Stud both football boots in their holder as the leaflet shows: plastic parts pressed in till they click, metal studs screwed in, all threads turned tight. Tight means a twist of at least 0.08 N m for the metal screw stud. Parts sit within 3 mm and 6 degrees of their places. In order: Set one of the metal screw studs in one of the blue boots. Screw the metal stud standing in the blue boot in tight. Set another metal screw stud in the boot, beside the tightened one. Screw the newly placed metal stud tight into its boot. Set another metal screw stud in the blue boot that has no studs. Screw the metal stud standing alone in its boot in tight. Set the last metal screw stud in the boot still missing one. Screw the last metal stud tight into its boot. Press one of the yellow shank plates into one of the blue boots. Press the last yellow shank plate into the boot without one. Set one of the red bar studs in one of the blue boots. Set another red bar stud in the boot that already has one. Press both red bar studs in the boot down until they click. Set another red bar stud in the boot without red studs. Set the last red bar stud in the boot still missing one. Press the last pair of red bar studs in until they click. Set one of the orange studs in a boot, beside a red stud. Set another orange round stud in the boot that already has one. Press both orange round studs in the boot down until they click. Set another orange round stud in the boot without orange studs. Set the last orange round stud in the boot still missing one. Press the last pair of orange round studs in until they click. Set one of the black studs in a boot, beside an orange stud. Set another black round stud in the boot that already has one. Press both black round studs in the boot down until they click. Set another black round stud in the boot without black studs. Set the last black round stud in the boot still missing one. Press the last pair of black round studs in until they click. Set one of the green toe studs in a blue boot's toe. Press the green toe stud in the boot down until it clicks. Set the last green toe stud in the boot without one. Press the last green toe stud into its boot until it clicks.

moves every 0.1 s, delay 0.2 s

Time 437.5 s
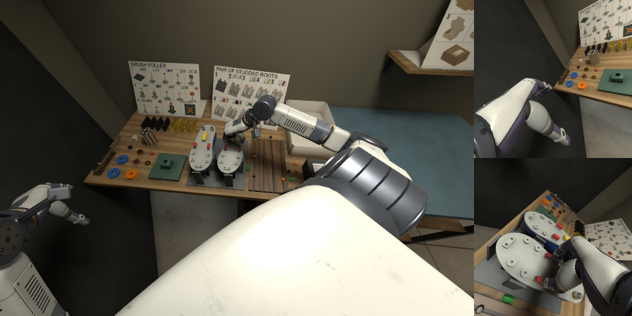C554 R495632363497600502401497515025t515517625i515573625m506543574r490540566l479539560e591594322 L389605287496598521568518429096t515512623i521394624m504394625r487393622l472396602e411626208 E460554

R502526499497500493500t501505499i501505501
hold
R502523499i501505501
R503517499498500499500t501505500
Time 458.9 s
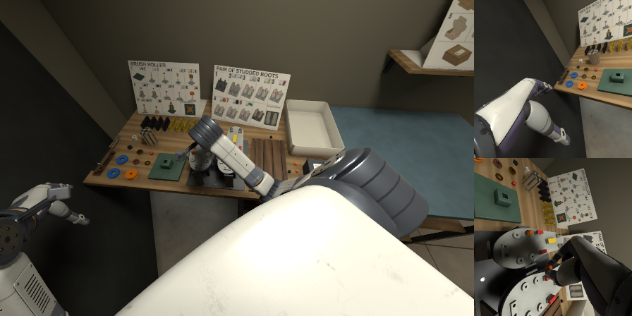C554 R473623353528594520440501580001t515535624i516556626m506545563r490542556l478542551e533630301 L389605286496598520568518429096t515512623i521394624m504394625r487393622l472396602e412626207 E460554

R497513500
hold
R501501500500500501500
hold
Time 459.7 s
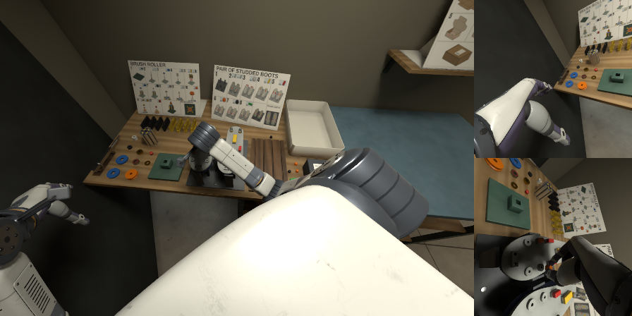C554 R467631354525594523432500573001t515535624i516557626m506545563r490542556l478542551e535630300 L389605286496598520568518429096t515512623i521394624m504394625r487393622l472396602e412626207 E460554

R500505497504500504500
R500505498
R500506499
R500505500
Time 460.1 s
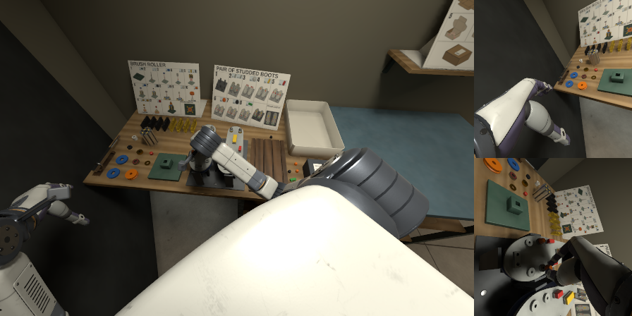C554 R467632353521594527432495573001t515535624i516557626m506545563r490542556l478542551e538631298 L389605286496598520568518429096t515512623i521394624m504394625r487393622l472396602e412626207 E460554

R500504501
hold
hold
hold
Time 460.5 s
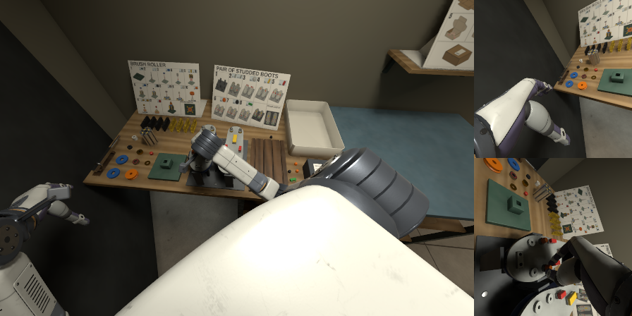C554 R467634353521594527432495573001t515535624i516556626m506545563r490542556l478542551e539631297 L389605286496598520568518429096t515512623i521394624m504394625r487393622l472396602e412626207 E460554

Rt501507498i501492497
Rt500501500i500499500
Rt500498500i500502500
Rt500496500i500504500
Rt500493499i499509499m500500502r500499501l500499501
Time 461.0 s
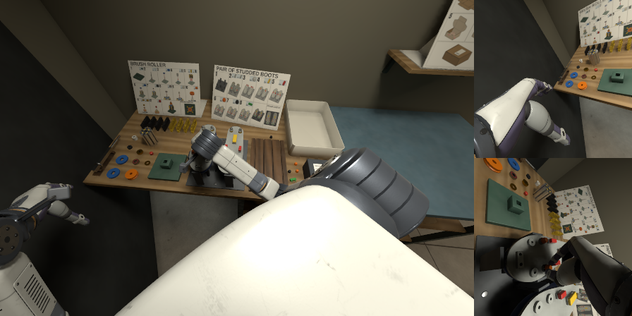C554 R467634353521594527432494573002t515534625i516557626m506545563r490542556l478542551e539631297 L389605286496598520568518429096t515512623i521394624m504394625r487393622l472396602e412626207 E460554

Rt500481500i499520499m500501504r501497503l500499504
Rt500486500i499517499m500499505r500499506l500499503
Ri500510500m500498507r500500505l501499506
Rm500498507r500500503l501499504
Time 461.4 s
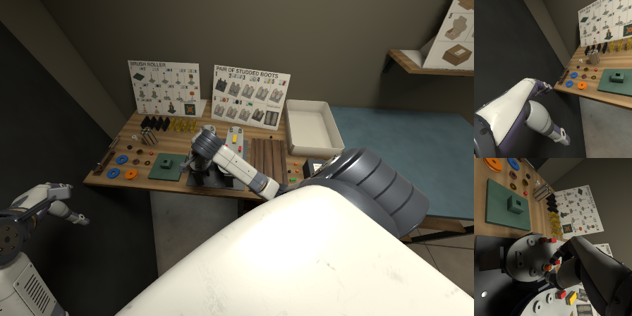C554 R467634353521594527432494573016t515525624i515567626m506546565r490541558l478541552e539631297 L389605286496598520568518429096t515512623i521394624m504394625r487393622l472396602e412626207 E460554

Rr500500502l501499504
Rr500500502
Rm500500501r500500502
Rr500500502
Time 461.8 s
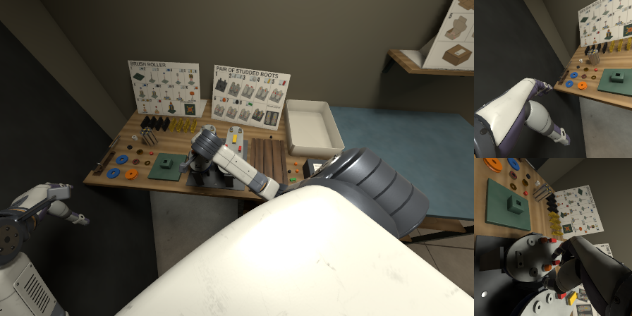C554 R467634353521594527432494573029t515516624i515577626m506543573r490540563l479539559e539631297 L389605286496598520568518429096t515512623i521394624m504394625r487393622l472396602e412626207 E460554

Rr500500502
R500498500500499500500
R500493500
R499489500499497501500
R498489500497493502500
R497492501495490503500
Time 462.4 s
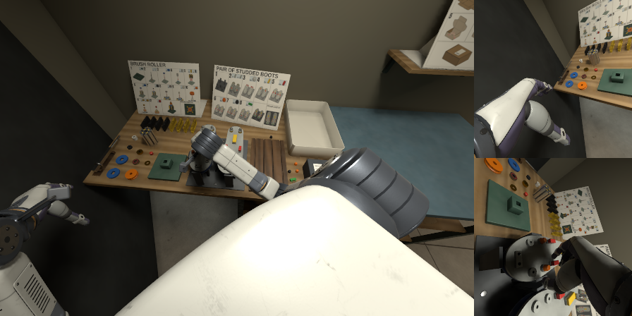C554 R467632353521594527431494572029t515516624i515577626m506543574r490540566l479539559e539631297 L389605286496598520568518429096t515512623i521394624m504394625r487393622l472396602e412626207 E460554

R496494502494487503500
R495495503494486503500
R495496503493484504500
R494497502492483504500
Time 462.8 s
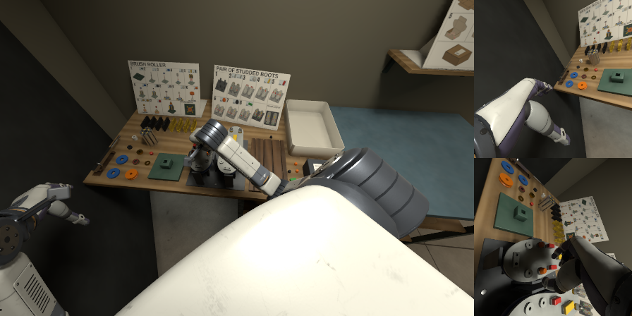C554 R465629354514596523422496562029t515516624i515577626m506543574r490540566l479539559e539630300 L389605286496598520568518429096t515512623i521394624m504394625r487393622l472396602e412626207 E460554

R493497503491482504500
R492498503490481503500
R492499504490479502500
R492501503490479502500
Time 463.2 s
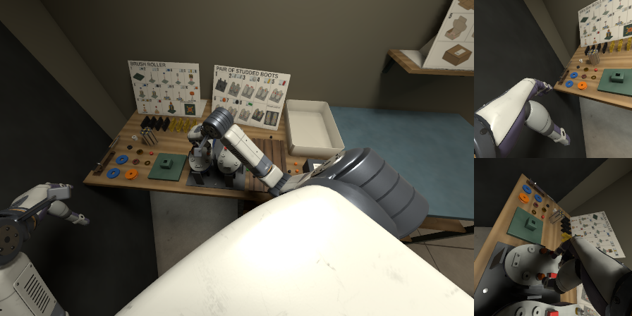C554 R462628354504599513408498539029t515516624i515577626m506543574r490540566l479539559e541627307 L389605286496598520568518429096t515512623i521394624m504394625r487393622l472396602e412626207 E460554

R494503503490482501500
R496504502492486501500
hold
R499501501
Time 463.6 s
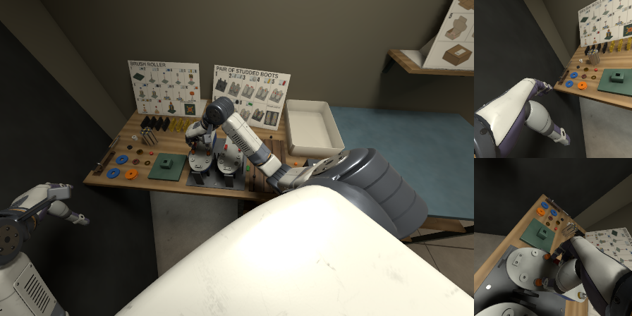C554 R460629355500600502402500518029t515516624i515577626m506543574r490540566l479539559e540624312 L389605286496598520568518429096t515512623i521394624m504394625r487393622l472396602e412626207 E460554

R499500500500500500500
hold
hold
R500503500500499500500
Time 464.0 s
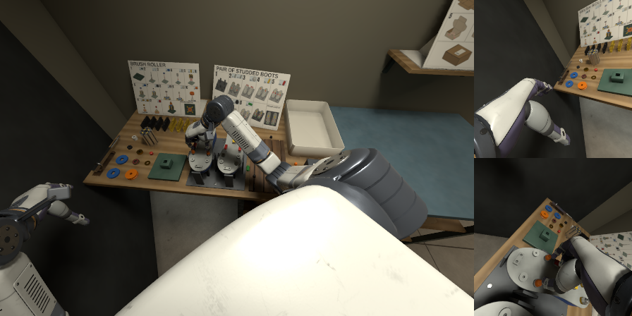C554 R459629355500600500401500513029t515516624i515577626m506543574r490540566l479539559e539624314 L389605286496598520568518429096t515512623i521394624m504394625r487393622l472396602e412626207 E460554

R500507499
R500510499
R500511499
R500510500
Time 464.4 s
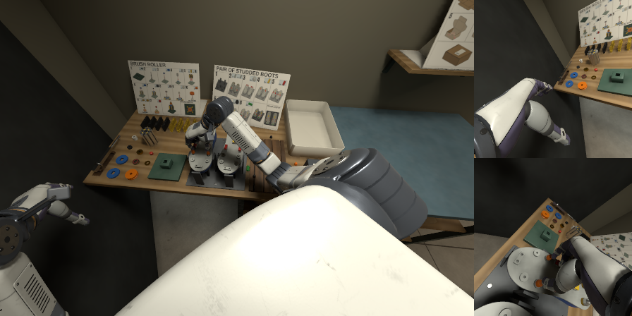C554 R459631355500600500401500512029t515516624i515577626m506543574r490540566l479539559e539624313 L389605286496598520568518429096t515512623i521394624m504394625r487393622l472396602e412626207 E460554

R500512500
R500513501
hold
R501513501t500501500
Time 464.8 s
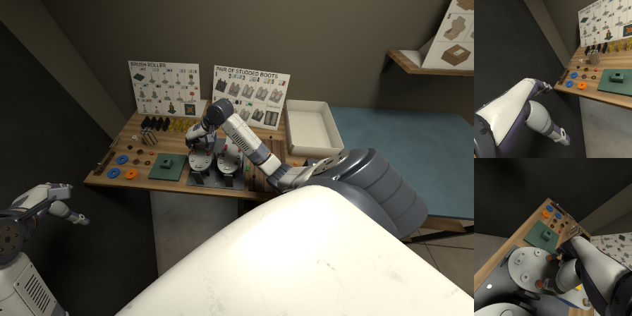C554 R458632356499600501401499513029t515516624i515577625m506543574r490540566l479539559e539624313 L389605286496598520568518429096t515512623i521394624m504394625r487393622l472396602e411626207 E460554

Ri500501500
hold
R501514501
R501516501
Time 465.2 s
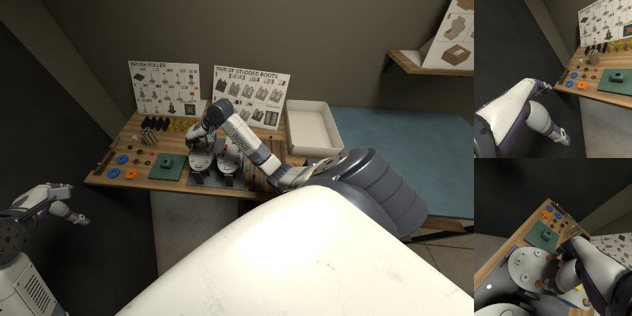C554 R458632356499600501401499513029t515516624i515577625m506543574r490540566l479539559e539624313 L389605286496598520568518429096t515512623i521394624m504394625r487393622l472396602e411626207 E460554

R501519501499499498500t500501501
R501521501t500502501
R500522501498500497500i500502501
R500522501498500497500
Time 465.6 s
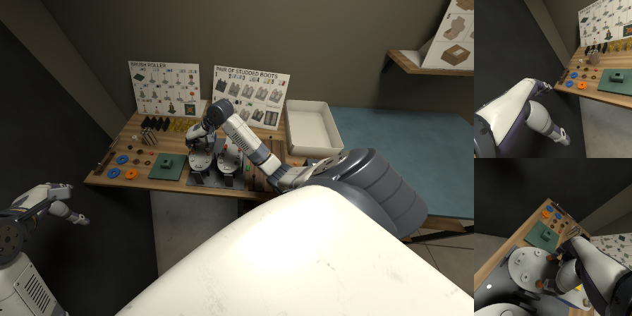C554 R458632356499600501401499512029t515516624i515576625m506543574r490540566l479539559e539624314 L389605286496598521568518429096t515512623i521394624m504394625r487393622l472396602e411626208 E460554

R500522501498500496500
R501522501t500503500
R501520501
R502515501499500500500
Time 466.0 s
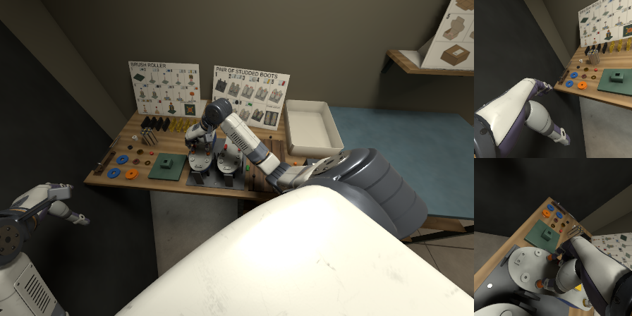C554 R458632356501600501401501512030t515515625i515576625m506543574r490540566l479539559e538624315 L389605286496598521568518429096t515512623i521394624m504394625r487393622l472396602e411626208 E460554

R502509501499500501500t501504500
R502503501
R500498501i501502501
R500492500e496499501
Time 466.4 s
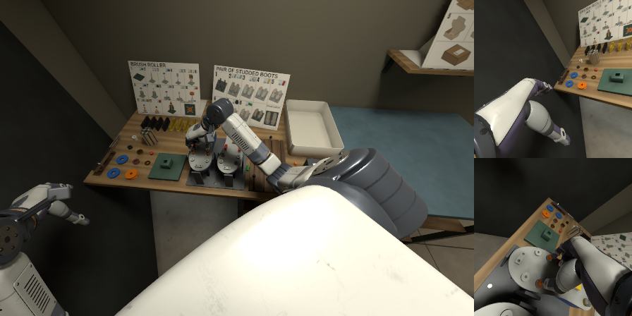C554 R459632355499600500401499512029t515517624i515578626m506543574r490540566l479539559e539624313 L389605286496598520568518429096t515512623i521394624m504394625r487393622l472396602e411626207 E460554

R500489500t499500500
R500491499t500498500i500498499
hold
Rt500498500
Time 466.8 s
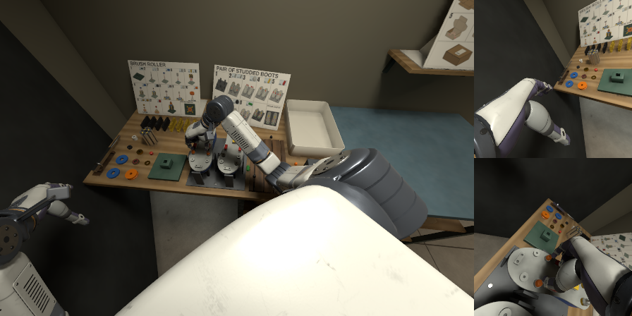C554 R459629355500600500401500512028t515519625i516579626m506543574r490540566l479539559e539624313 L389605286496598520568518429096t515512623i521394624m504394625r487393622l472396602e412626207 E460554

Ri499500500
R501500500t500504500i500497500
R509493499501502500500t500505500i500489500
R520485499502504500500t500505500i500490500
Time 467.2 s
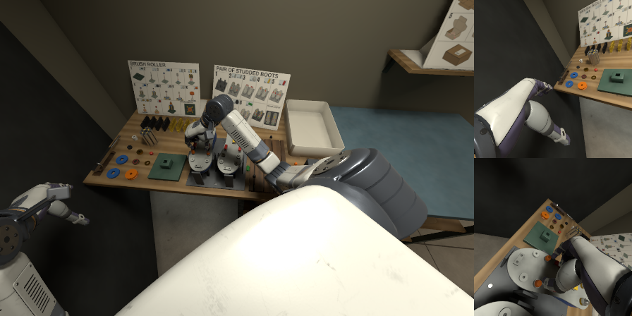C554 R459629355500600500401500512028t515517625i515577625m506543574r490540566l479539559e538623314 L389605286496598520568518429096t515512623i521394624m504394625r487393622l472396602e412626207 E460554

R539485498504508500500t500505500i500495500
R556492497505512499500t500504500i500498500
R568501495505513498500t500505500e553507471
R570506495505513498500t500505499i500493499r500500499e554506464
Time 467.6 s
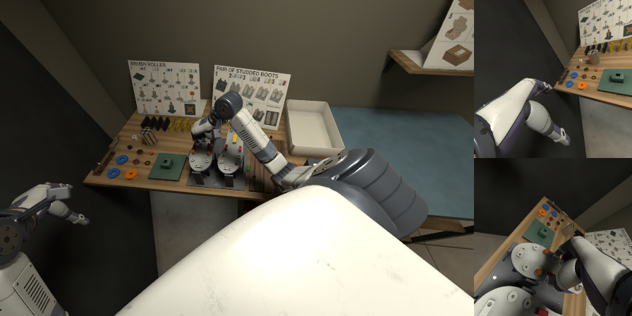C554 R469624354500600504402499520018t515523625i515568626m506543574r490540566l479539559e544624313 L389605286496598520568518429096t515512623i521394624m504394625r487393622l472396602e412626207 E460554

R569510495505513498500t500502500i500499500r500501500e552503458
R569513496505513497500r500501500e551501453
R567515496505512497500r500500501e545498448
R567517497505512497500e539495444
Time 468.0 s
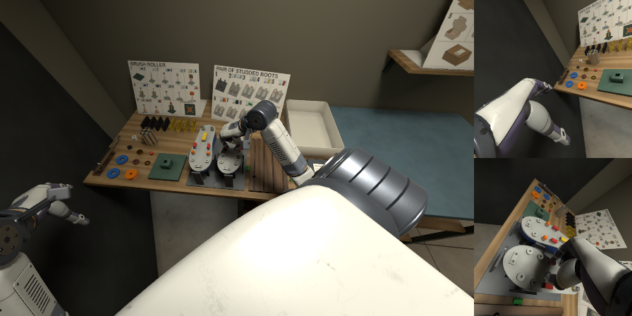C554 R496626352503599510407499537012t515527624i516565625m506543574r490540566l479539559e564626300 L389605286496598520568518429096t515512623i521394624m504394625r487393622l472396602e412626207 E460554

R567518496505512497500e533493441
R567519496505512497500e526491441
R566521496505512496500e519490441
R564522496504512496500e512489445
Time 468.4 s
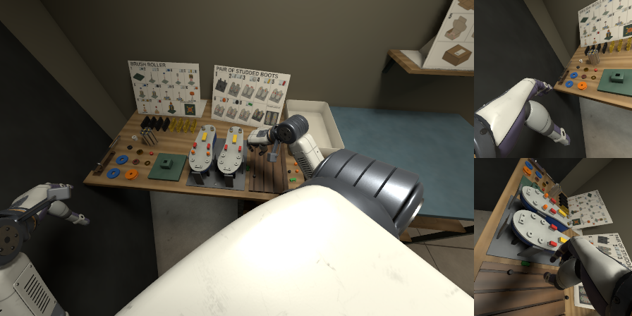C554 R523633351508598516414499552013t515527625i516566626m506544574r490540567l479539559e580625278 L389605286496598520568518429096t515512623i521394624m504394625r487393622l472396602e412626207 E460554

R565525497504512496500
R564527497504512496500
R562530497504513495500
R559533496504513495500e508483464
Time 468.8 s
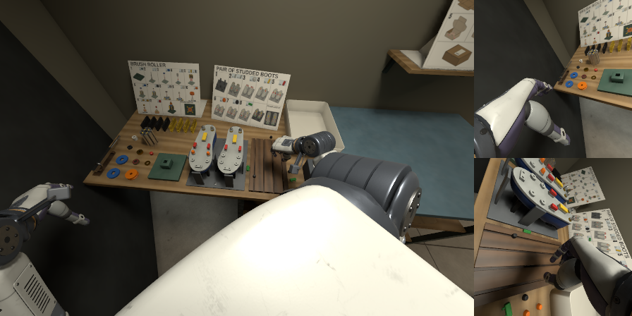C554 R549642350516597519424499565013t515527625i516566626m506544574r490540567l479539559e586620256 L389605286496598520568518429096t515512623i521394624m504394625r487393622l472396602e412626207 E460554

R546533497504511496500e515479474
R532530498503508497500e514483484
R515520500502505498500e504493493
R505509500e499499497
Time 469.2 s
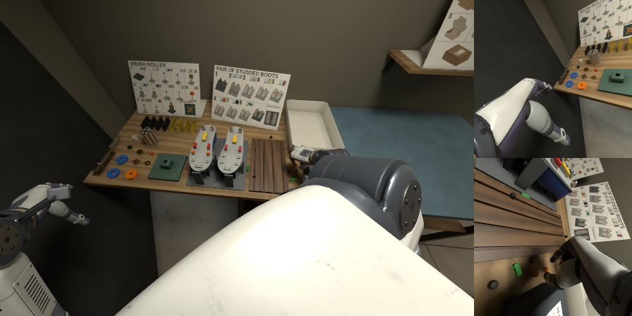C554 R570654348524595521435500576013t515527625i516566626m506544574r490540567l479539559e589614242 L389605286496598520568518429096t515512623i521394624m504394625r487393622l472396602e412626207 E460554

hold
hold
hold
R499510499
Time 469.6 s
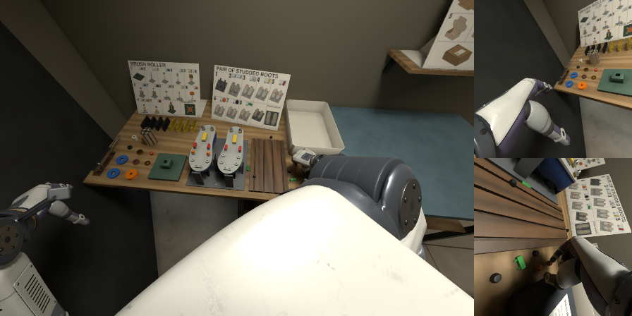C554 R573657348526594521437500578013t515527625i516566626m506544574r490540567l479539559e590612240 L389605286496598520568518429096t515512623i521394624m504394625r487393622l472396602e412626207 E460554

R499520499e501499499
R499523499e504497500
R500518499e506495501
R500510499e504497501
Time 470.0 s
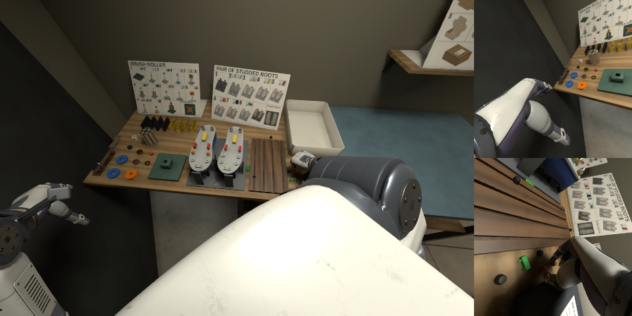C554 R572662348526594521437500578013t515527625i516566626m506544574r490540567l479539559e589612240 L389605286496598520568518429096t515512623i521394624m504394625r487393622l472396602e412626207 E460554

hold
R500500500
hold
hold
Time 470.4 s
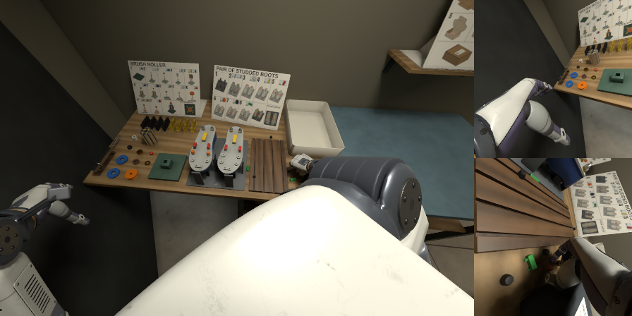C554 R572666347526594521437500578013t515527625i516566626m506544574r490540567l479539559e591611240 L389605286496598520568518429096t515512623i521394624m504394625r487393622l472396602e412626207 E460554

Rt500506500i500495500
hold
Rt500506500i500494500
Rt499506500i500494500
Rt500505500i501494500
Rt500501499i500498499
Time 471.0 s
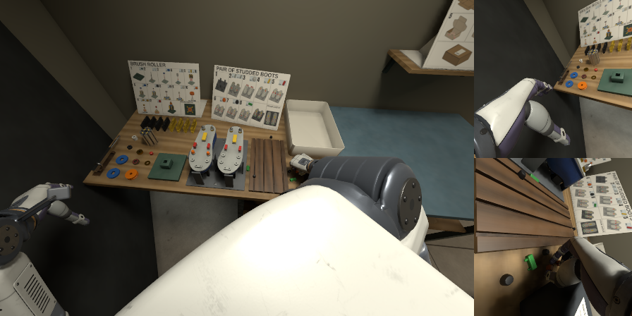C554 R572666347526594521437500578005t515532625i516561626m506544574r490540567l479539559e591611240 L389605286496598520568518429096t515512623i521394624m504394625r487393622l472396602e412626207 E460554

Rt501505498i501494498m500500499r500500499
Rt501510496i501490496m500500497r500500497l500500498
Rt501511497l501500497
Rt501511497i502490497m500500497r500500497
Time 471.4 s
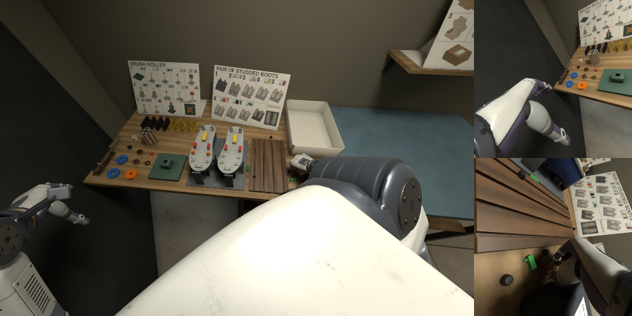C554 R572666347526594521437500578002t515534625i516559626m506544574r490540566l479539559e591611240 L389605286496598520568518429096t515512623i521394624m504394625r487393622l472396602e412626207 E460554

Rm500500497r500500497l501501497
Rm500500497r500500497
Rm500500497r500500497l500500498
R500499500t501505498i500495498m500500497r500500497l500500498
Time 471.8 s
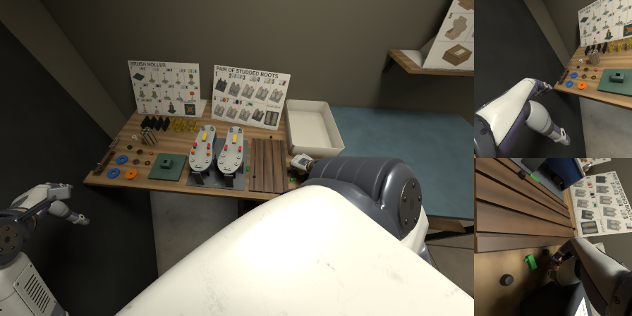C554 R572666347526594521437500578001t515535624i516558626m506544570r490540563l479539556e591611240 L389605286496598520568518429096t515512623i521394624m504394625r487393622l472396602e412626207 E460554

R500494501t501504499m500500497r500501498l500501498
R498487501m500500499l500501499
R493480504i501496499l500500501
R485475507m500500501r499501501
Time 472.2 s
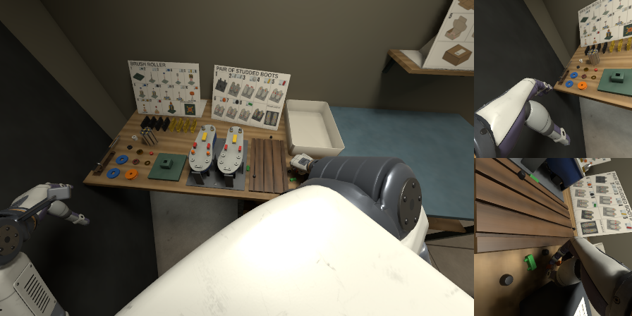C554 R572665347526594521437500578002t515534624i516558625m507544566r490540559l479540553e591611240 L389605286496598520568518429096t515512623i521394624m504394625r487393622l472396602e412626207 E460554

R473471512
R464470515
R456470516
R453472516500501500500
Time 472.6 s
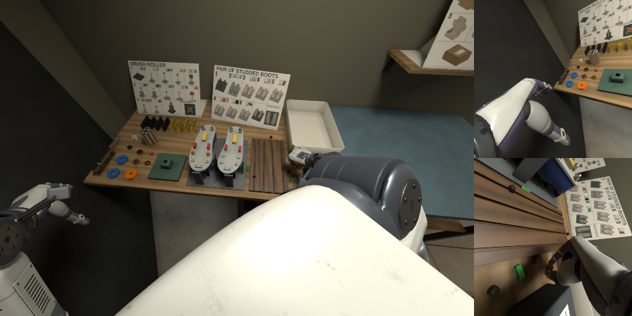C554 R567656350526594521437500578002t515534624i516559626m507544567r490541560l479540554e591612244 L389605286496598520568518429096t515512623i521394624m504394625r487393622l472396602e412626207 E460554

R451474513e478523537
R450476512
R449477509500500501500
R448479507
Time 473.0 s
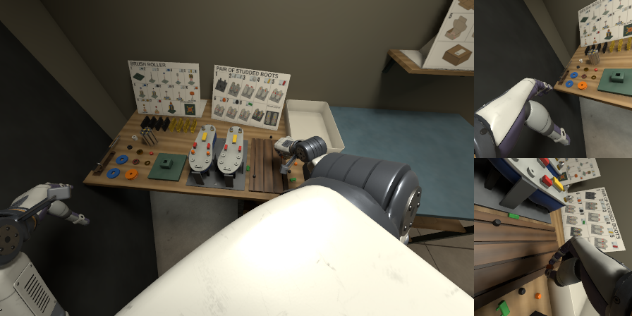C554 R549645356526594521438500578002t515535624i516559626m507544567r490541560l479540554e586620257 L389605286496598520568518429096t515512623i521394624m504394625r487393622l472396602e412626207 E460554

R446479505
R446481503
R446482500500501501500i500495498m500500501
R445484497t501506498i500494498
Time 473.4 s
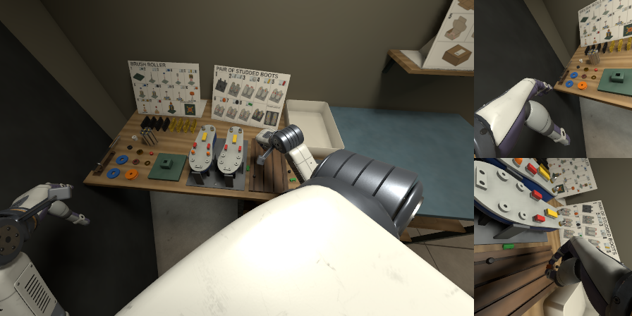C554 R528636359526594521438499578002t515535624i516559626m507544567r490541560l479540554e575627273 L389605286496598520568518429096t515512623i521394624m504394625r487393622l472396602e412626207 E460554

R445486493t501507498i501493498m500500499r500500499
R445488491t501508498i501492498l500501499
R445492487t501509497i501491497m500500497r500501498l500501498
R448497485t501510497i501490497r500501498
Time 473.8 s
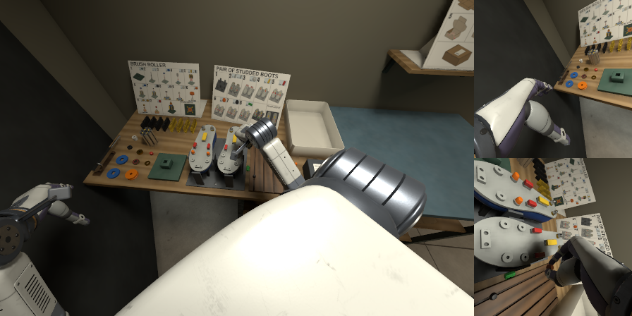C554 R507630359525594521439499579001t516535624i516559625m507544567r490541560l479540554e560631286 L389605286496598520568518429096t515512623i521394624m504394625r487393622l472396602e412626207 E460554

R458506485500501501500t501509497i501492497m500501498r500501498l500501498e474503503
R471513488i501491497m500501498r500501498e492501503
R485512493i501492497e503499502
Rt501505499i501495499
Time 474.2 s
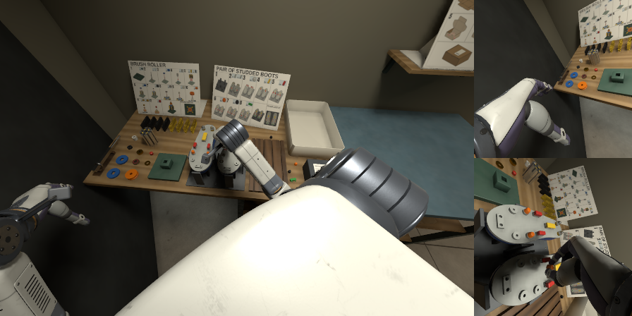C554 R486629353525594521439498580001t516535624i516558625m507545564r490542557l478542552e545633291 L389605286496598520568518429096t515512623i521394624m504394625r487393622l472396602e412626207 E460554

Rt501504499i501496499m500499502r500499502l501499502
Rm500499503
Rt500505499m500499503r500499503l501499502
R500501500501500501500m500500502
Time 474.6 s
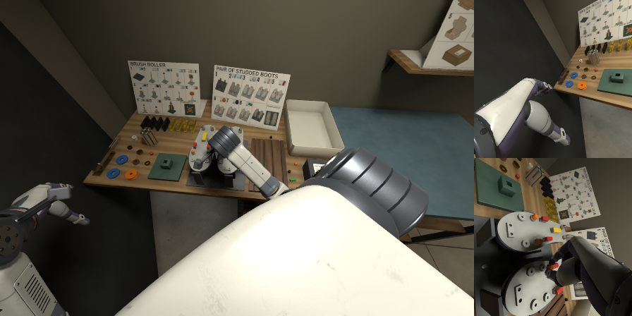C554 R483632352525595521440498580002t516535624i516559626m507545563r490543557l478542552e545633291 L389605286496598520568518429096t515512623i521394624m504394625r487393622l472396602e412626206 E460554

R501503499503500503500
R501505498504500504500
R501506498
R500505499
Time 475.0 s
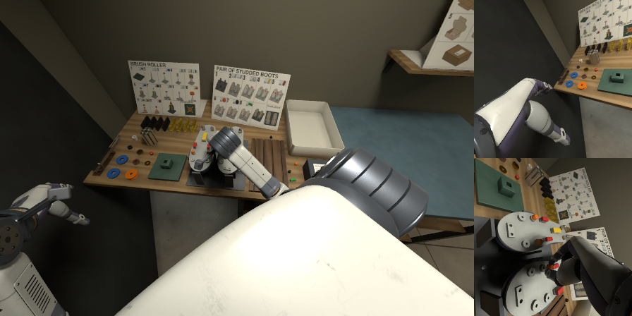C554 R483632352523595522440496580002t516535625i516559626m507544567r490542559l479541554e547633290 L389605286496598520568518429096t515512623i521394624m504394625r487393622l472396602e412626206 E460554

R500505500
R499504501
hold
R500501500
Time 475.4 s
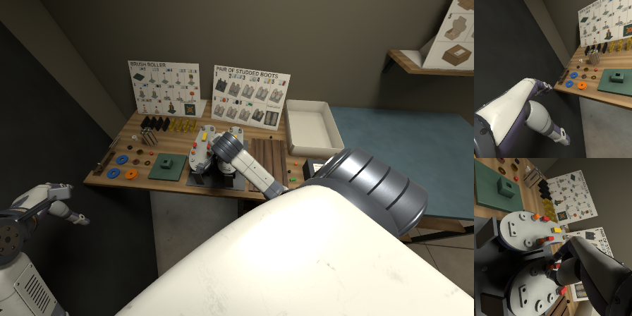C554 R483634351521595525440493579002t516535625i516559626m507544567r490542560l479541554e549633287 L389605286496598520568518429096t515512623i521394624m504394625r487393622l472396602e412626207 E460554

hold
hold
Rt501504499i500496499m500500501l500500501
Rt500502500i500498500
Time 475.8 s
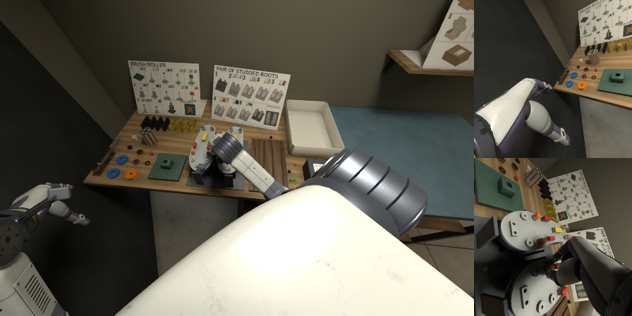C554 R483635352521595525440493579002t516535625i516559626m507544567r490542560l479541554e550633287 L389605286496598520568518429096t515512623i521394624m504394625r487393622l472396602e412626207 E460554

Rt500499500i500501500m500500499l500500499
Rt500497500i500503500m500500499l500500499
Rt500495500i500505500
Rt499493500i499508500m500500502r500500502l500500502
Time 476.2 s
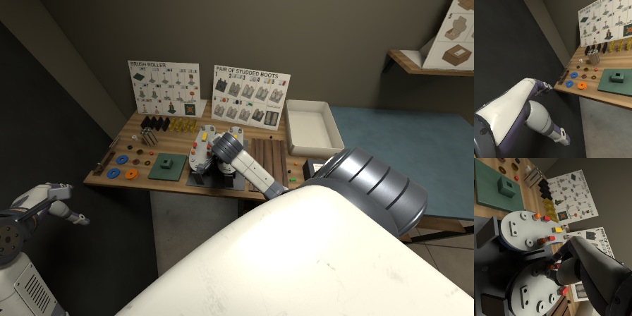C554 R483635352521595525440493579003t516534625i516559626m507544567r490542560l478541554e550633287 L389605286496598520568518429096t515512623i521394624m504394625r487393622l472396602e412626207 E460554

Ri499505500m500498504r500498503l500500503
Rm500499504r500499505
Rt500500499m500499504r500499503
Rr500500502l500500502
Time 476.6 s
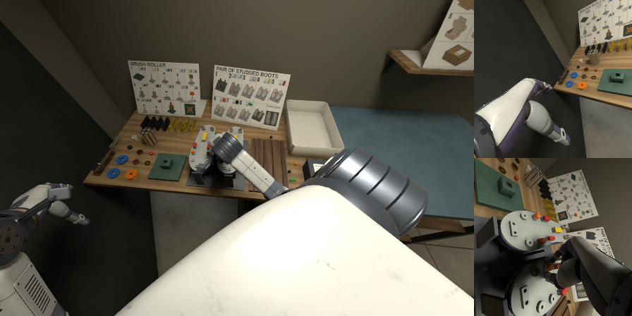C554 R483635352521595525440493579013t515527625i515566626m507544569r490541561l478541555e550633287 L389605286496598520568518429096t515512623i521394624m504394625r487393622l472396602e412626206 E460554

Rm499500502r500500502
Rm499501502
R500499500
R501494500l501499501
R502488500
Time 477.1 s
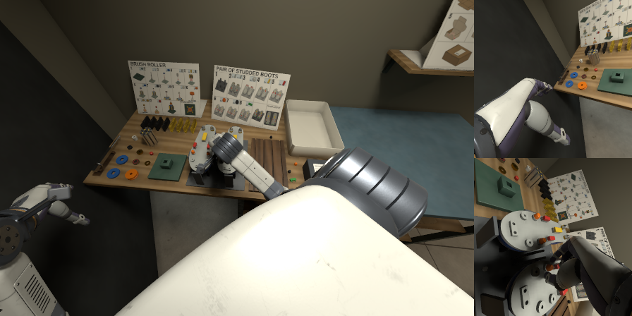C554 R483635352521595525440493579012t515527624i515567626m506543573r490540566l478541558e550633287 L389605286496598520568518429096t515512623i521394624m504394625r487393622l472396602e412626207 E460554

R509484501
R520484502499500499500l500499501
R536490503
R551498504499499499500
